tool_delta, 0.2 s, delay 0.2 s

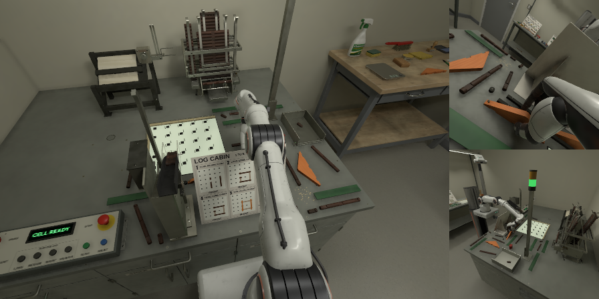R 151 800 674, 2 100 -5, 23 -5 -97, 15, tips 22 41 177, 22 93 178, 9 62 105, -14 57 93, -31 56 85. Base. Head -12 47. Camera 1642, 0 73 68, 100 0 0

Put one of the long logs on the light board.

R516504457500500494499t500500500i499499500m499500501r500500500l500500500 E501500
